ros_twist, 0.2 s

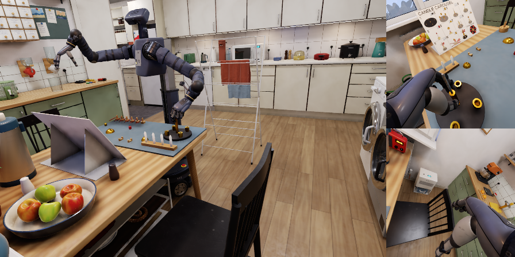R 607 -58 1187, 0 0 -100, 100 0 0, 96, tips 15 -12 123, 21 106 124, 4 106 125, -13 107 122, -28 104 102. L 161 634 867, 8 -36 -93, -97 -25 1, 22, tips 15 -28 125, 24 -66 126, 7 -65 125, -10 -40 66, -22 -40 58. Base. Camera 719 1753 1270, -48 -80 -35, -84 53 -7

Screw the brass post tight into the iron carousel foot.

right_twist: {linear: {x: 0.000, y: 0.000, z: 0.000}, angular: {x: 0.00, y: 0.00, z: 0.00}}
right_gripper: {position: 0.096}
right_thumb: {thumb_x: 0.000, thumb_y: 0.000, thumb_z: 0.000}
right_index: {index_x: 0.000, index_y: 0.000, index_z: 0.000}
right_middle: {middle_x: 0.000, middle_y: 0.000, middle_z: 0.000}
right_ring: {ring_x: 0.000, ring_y: 0.000, ring_z: 0.000}
right_little: {little_x: 0.000, little_y: 0.000, little_z: 0.000}
left_twist: {linear: {x: -0.006, y: 0.000, z: -0.002}, angular: {x: 0.00, y: -0.03, z: 2.06}}
left_gripper: {position: 0.023}
left_thumb: {thumb_x: 0.000, thumb_y: 0.000, thumb_z: 0.000}
left_index: {index_x: 0.000, index_y: 0.000, index_z: 0.000}
left_middle: {middle_x: 0.000, middle_y: 0.000, middle_z: 0.000}
left_ring: {ring_x: 0.000, ring_y: 0.000, ring_z: 0.000}
left_little: {little_x: 0.004, little_y: 0.000, little_z: 0.008}
cmd_vel: {linear: {x: 0.000, y: 0.000}, angular: {z: 0.00}}
